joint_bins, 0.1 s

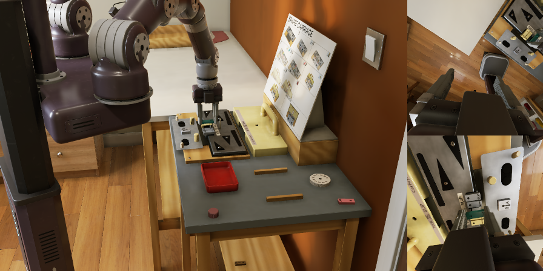R joints -37 68 16 61 0 35 149, 458 105 64, 0 0 -100, -92 39 0, 41. L joints 32 8 28 110 0 33 -32, 335 361 279, 0 0 -100, 0 -100 0, 94. Torso joints 822. Base. Camera -260 -1066 688, 46 77 -45, 85 -52 -1

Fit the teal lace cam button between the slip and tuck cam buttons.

128 129 128 127 128 128 129 88 128 128 128 128 128 128 128 255 128 128 128 128
